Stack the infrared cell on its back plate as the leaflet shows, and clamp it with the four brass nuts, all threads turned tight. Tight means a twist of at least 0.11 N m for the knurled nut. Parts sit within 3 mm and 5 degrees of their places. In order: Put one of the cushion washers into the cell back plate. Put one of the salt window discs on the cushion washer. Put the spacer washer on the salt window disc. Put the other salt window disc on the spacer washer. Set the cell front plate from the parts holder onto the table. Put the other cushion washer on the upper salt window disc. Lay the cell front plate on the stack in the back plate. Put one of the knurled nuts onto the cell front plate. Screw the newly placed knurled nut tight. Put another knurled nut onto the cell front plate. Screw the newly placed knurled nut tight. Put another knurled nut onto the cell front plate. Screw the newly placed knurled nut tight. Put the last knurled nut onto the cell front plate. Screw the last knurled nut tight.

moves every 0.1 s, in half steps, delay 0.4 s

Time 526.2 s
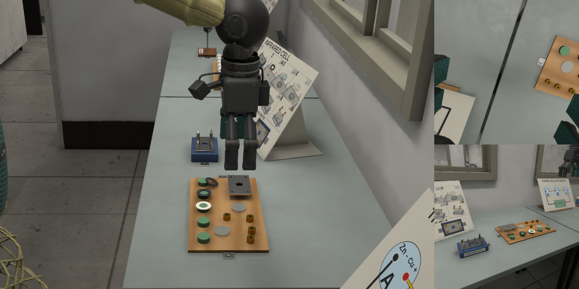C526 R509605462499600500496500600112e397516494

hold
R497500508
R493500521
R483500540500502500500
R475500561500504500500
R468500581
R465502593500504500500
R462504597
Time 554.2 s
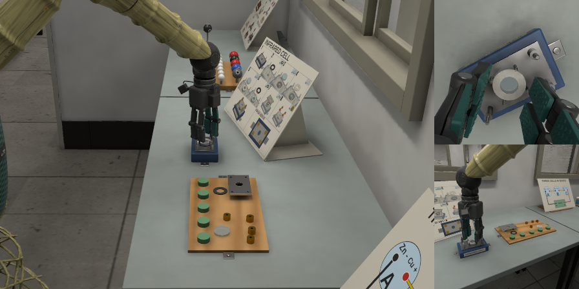C526 R492664615500600500569500572043e420540544

R511498390e499486424
R511500390498504502500e497488428
R511500390e496488432
R511500392498504500500e494490432
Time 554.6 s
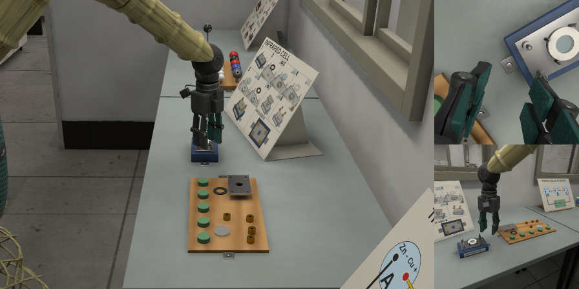C526 R495660593501600500571499571043e419534529

R513500390
R511502390500504500500
R511504390
R511506390498504500500e494502432
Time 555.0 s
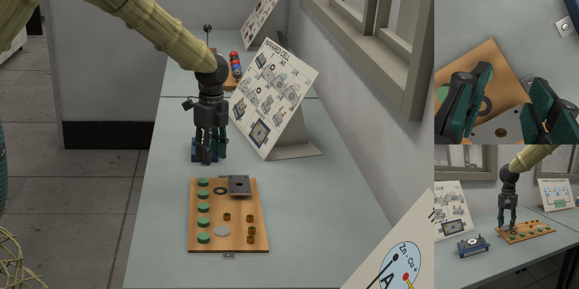C526 R497660573500600501572500569043e419531513

R511506390e494504432
R511508392498504500500e492506436
R510508402e493506444
R508510414498504500500e494508452
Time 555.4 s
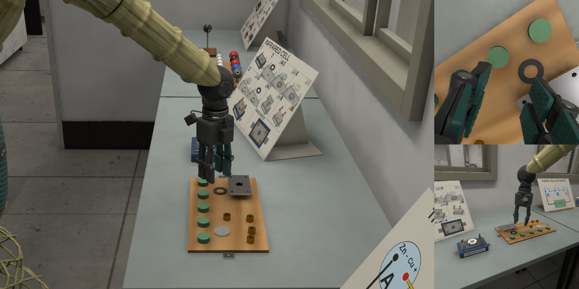C526 R500661546500600501574499567043e417530498

R508510431
R506512447500504500500
R504512465
R502512480498502500500
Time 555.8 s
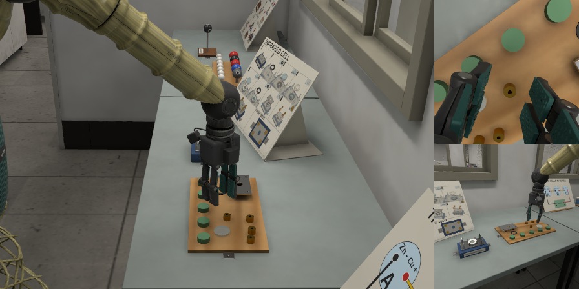C526 R502663523500600501576500565043e416531483

R501506492
hold
hold
hold
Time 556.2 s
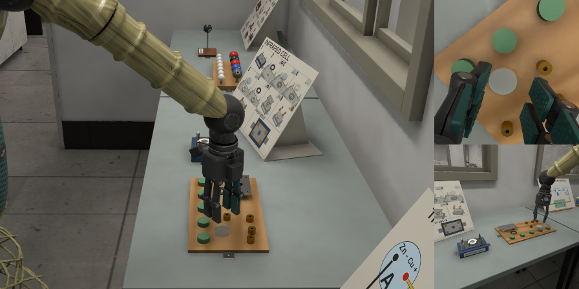C526 R504665511500600501578500563043e416533476

hold
R500526502
R498550502
R500552502
R500532500
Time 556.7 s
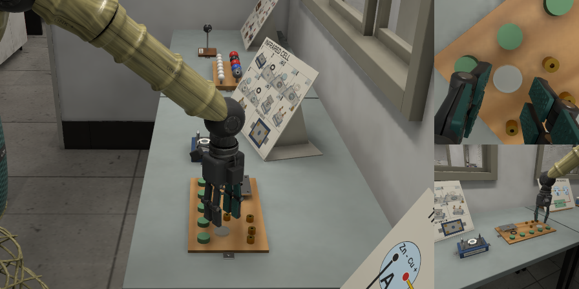C526 R504666510500600500578500563043e416533476

R498512500e507506493
R498506500
hold
hold
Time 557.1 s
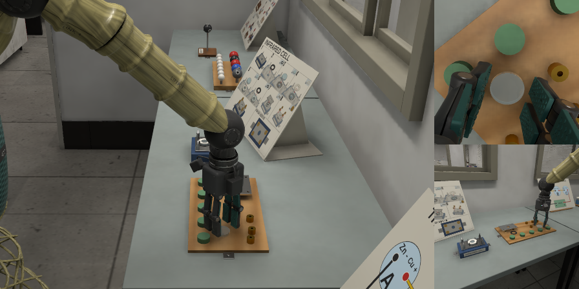C526 R504674510499600500578501563043e420536478

R500498502500500498489
hold
hold
hold
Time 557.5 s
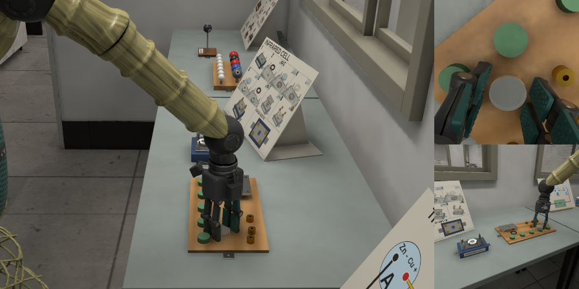C526 R504676510500600500578500563044e421538477

hold
R500500500500500500496
hold
hold
R500484500
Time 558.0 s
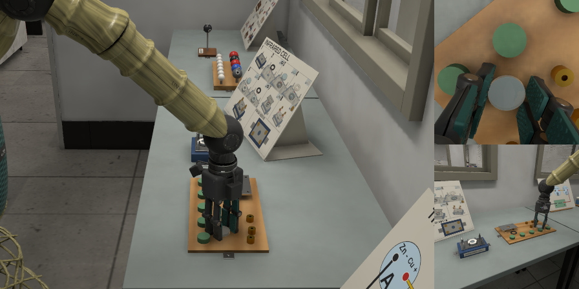C526 R504676510500600500578500563036e421537478

R499468504
R495452527
R493446555
R492454584500498500500e489480542
R490466602500496500500e496486551
R491476608500496502500
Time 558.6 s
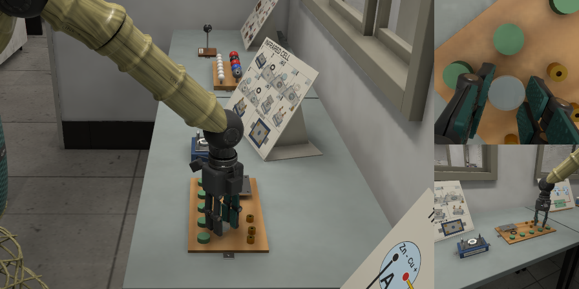C526 R504672511500600500578500563035e419536477

R489480610500496502500
R487486610502496500500e504496562
R487488610502496500500e505498560
R489490608502496500500e506502562
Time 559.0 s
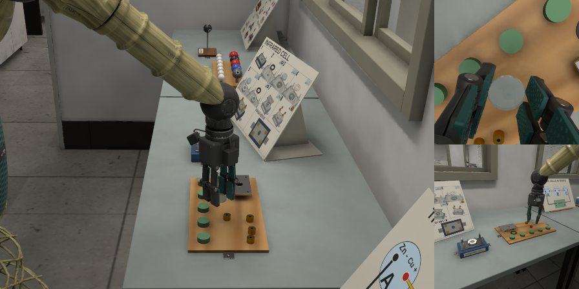C526 R502664526501600500577500564035e416531486

R489492610e506504566
R488496612500496500500e506506566
R488496612
R489498610502496500500
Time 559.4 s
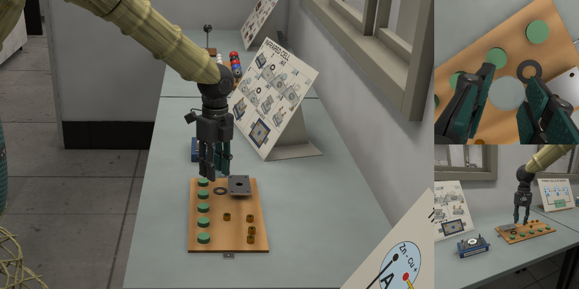C526 R499660550500600500575500566035e417530501

R489498610502496500500
R487498610502496500500e506516564
R489500606e506520562
R490502598502496500500e505520560
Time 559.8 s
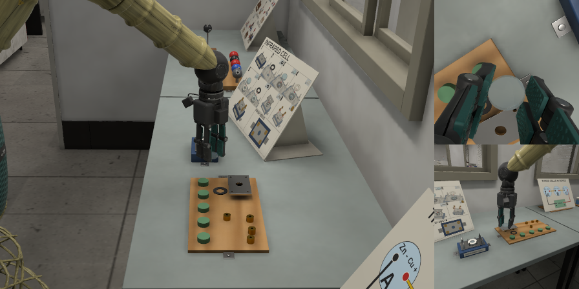C526 R496659577500600499573501568035e418531516

R491504588e505520554
R493504571500496500500e503518544
R493506555
R497506539502498500500
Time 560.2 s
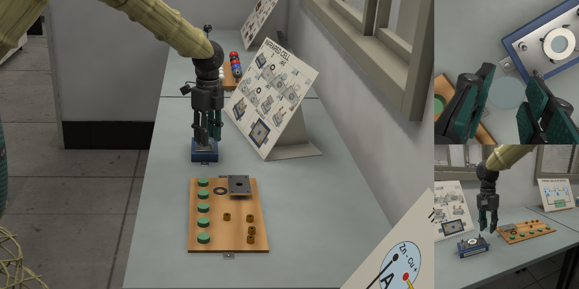C526 R494659600500600500572500570035e419534531

R497508525502498500500
R499504510
hold
R500498500
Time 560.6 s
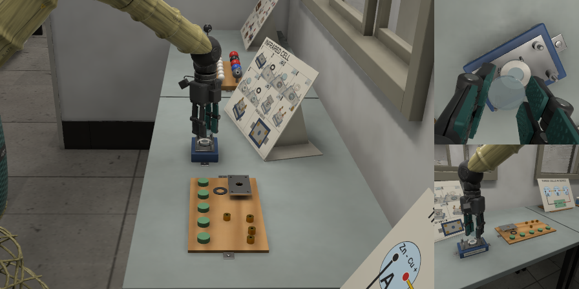C526 R493660613500600500570501572035e419538542

hold
R500502500
R498508500
R498514500
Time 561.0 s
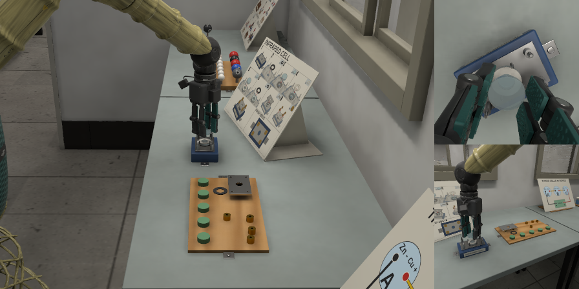C526 R492661616500600500569500572035e420540544

R498516500
R500514500
R500514500
R500514502
R500512502
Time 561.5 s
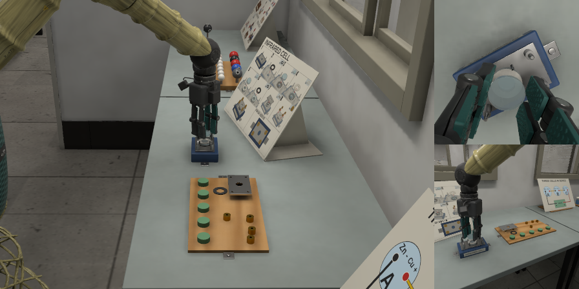C526 R492662616500600500569500572035e420540544

R500510500
R500508498
hold
R498502500
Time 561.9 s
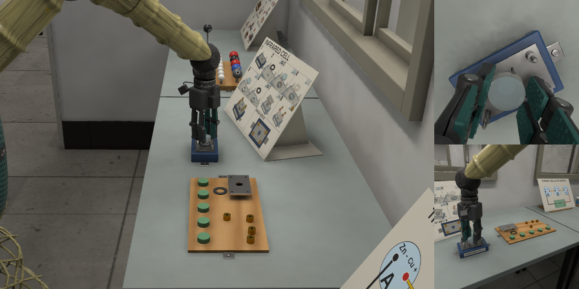C526 R492666616500600500569500572035e421542545

hold
hold
hold
R500500500500500500510
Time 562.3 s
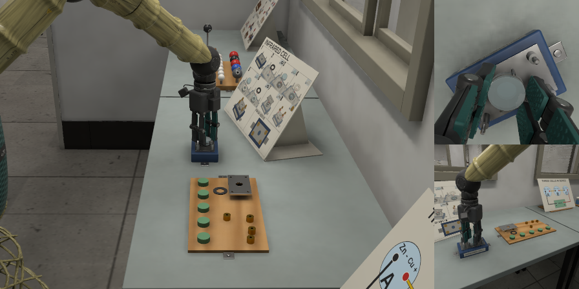C526 R492667616500600500569500572035e422542546

R500500500500500500508
hold
hold
hold
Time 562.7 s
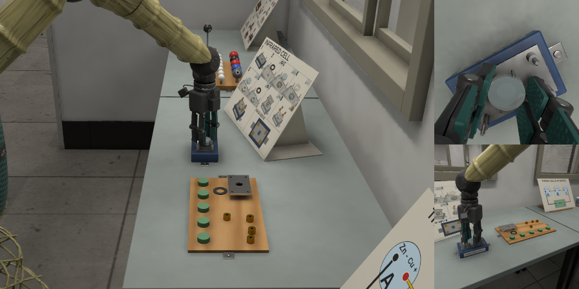C526 R492667616500600500569500572036e422542546

hold
R500486500
R500474496
R501466478504494503500e507488457
R505468455509486509500e524494418
R511478426514480518500
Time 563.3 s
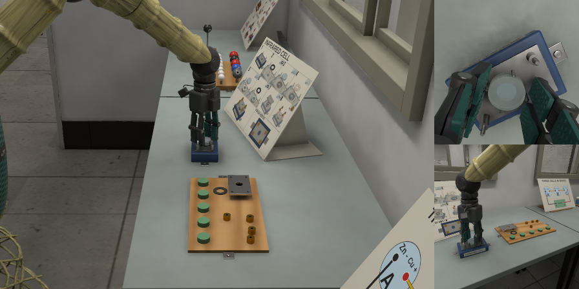C526 R492668616500600500569500572044e422542546

R511490408517474524500
R512498400517472526500
R512500398516470528500e552550369
R510502400516470530500e550560381
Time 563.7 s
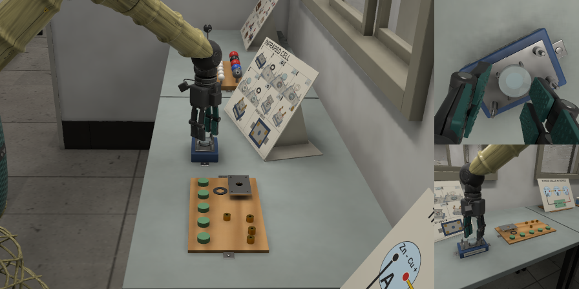C526 R493661612497600503566499575044e423540537

R510506404514472531500e542564402
R508508416512470531500e540566429
R507508429510470531500e538566451
R505510441508470531500e537566473
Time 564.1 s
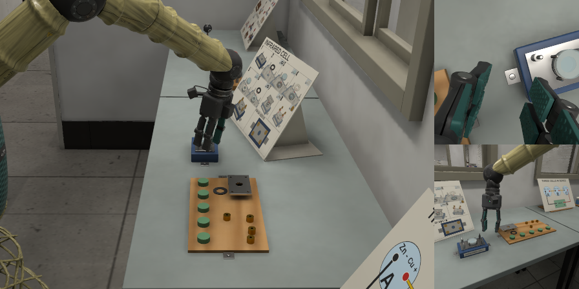C526 R494660594480597512552500586044e434547509

R502510453506472532500e535564494
R500510470503476526500e531554506
R500512484500482518500
R499508494499490510500
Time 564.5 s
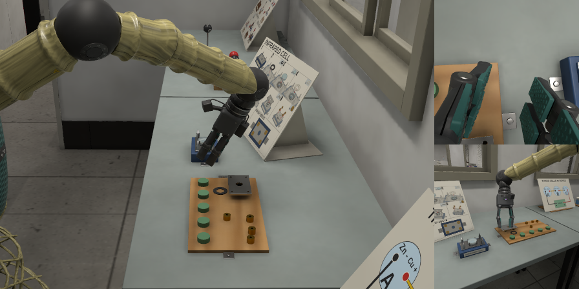C526 R497661573454587514529500596044e442560492

hold
hold
hold
hold
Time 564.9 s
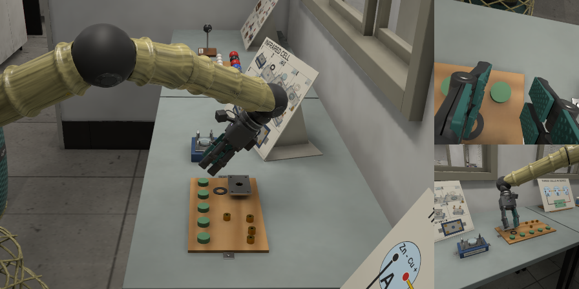C526 R497663566438578508513500599044e448571491

hold
R500486500499500488540
R502470502497500472540
R502444502496500454540
R502430500495500442540e423386481
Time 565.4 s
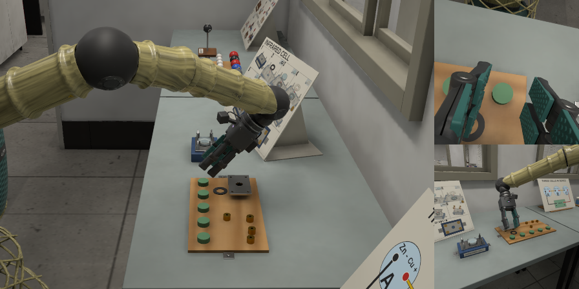C526 R497663566435576506511501599044e449572492

R504428500494500436525e411382485
R504440501492500438500e411392497
R504458501494500448500
R502474502495500462500
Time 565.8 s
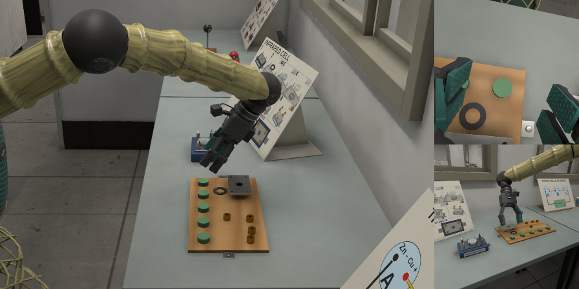C526 R498658566450587505511500599087e443561491

R500488500498500480500
R500496500
hold
hold
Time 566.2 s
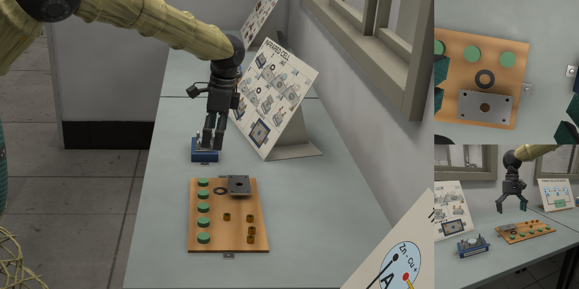C526 R499645566491600501511500599112e425538489

R508506497500498500500
R519514494500496500500
R533528488500496500500
R540542485500494500500
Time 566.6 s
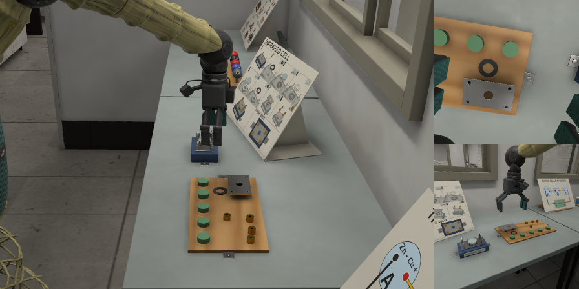C526 R499644566500600500511500599112e421534490

R544556482500492500500e542546495
R546564482500492500500e544550495
R538566485500494500500e538544499
R529558490500494498500
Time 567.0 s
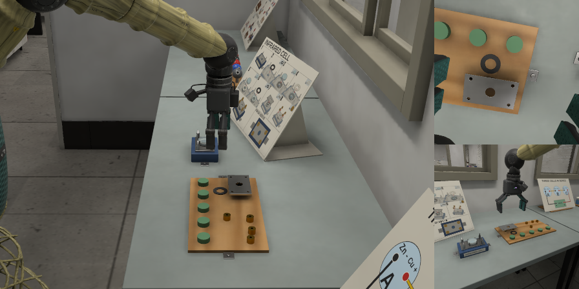C526 R503647564500600500509500600112e424537490

R519546494500492498500
R513536494500492500500
R508528497
R504518500500496498500
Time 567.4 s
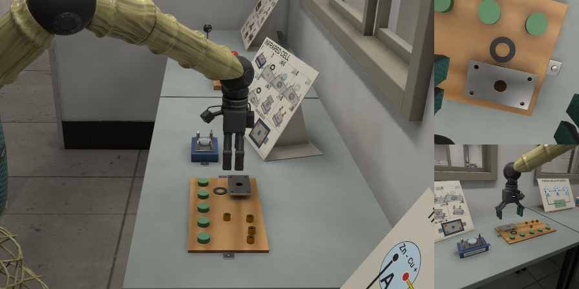C526 R512660561499600500503500600112e433547490

hold
R500502500
hold
hold
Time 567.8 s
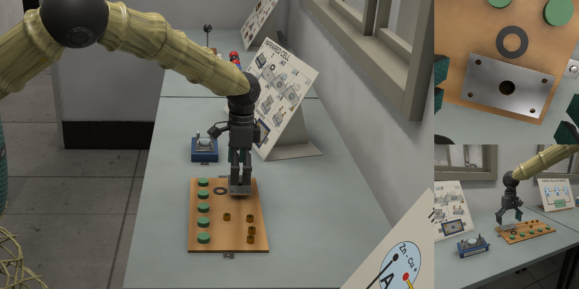C526 R515668559499600500499500600112e437552491

R500514502
R500528502
R502534502e514520498
R500524502e510516497
